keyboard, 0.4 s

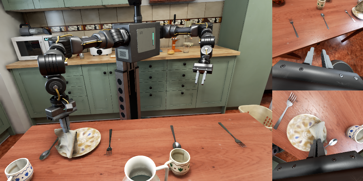R -329 415 548, -2 100 -7, -50 -7 -86, 3. L 371 358 879, -34 74 -58, -86 1 51, 26. Camera 535, -2 41 91, 100 5 0

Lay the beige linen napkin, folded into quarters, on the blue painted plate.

R> d27 f39 w39 i1 z3
